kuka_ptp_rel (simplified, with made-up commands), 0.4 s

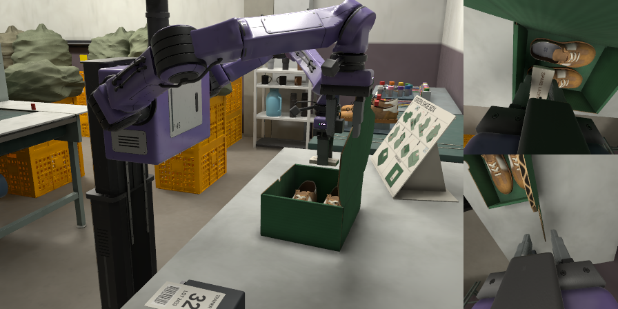R joints 121 28 70 66 -23 -120 -10, 591 -191 308, 0 0 -100, 100 -7 0, 41. L joints 122 22 55 93 -36 -83 77, 513 82 161, 1 0 -100, -6 -100 0, 39. Torso joints 720. Base. Camera 700 -1085 508, -36 89 -28, 93 37 -1

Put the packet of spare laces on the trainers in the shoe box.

R: PTP_REL {A1 0.01, A2 -0.21, A3 -0.02, A4 -0.16, A5 0.09, A6 -0.07, A7 0.07}
L: PTP_REL {A1 -4.13, A2 -1.64, A3 -2.21, A4 -0.11, A5 -5.06, A6 6.06, A7 -0.78}
L: GRIP(33.8)
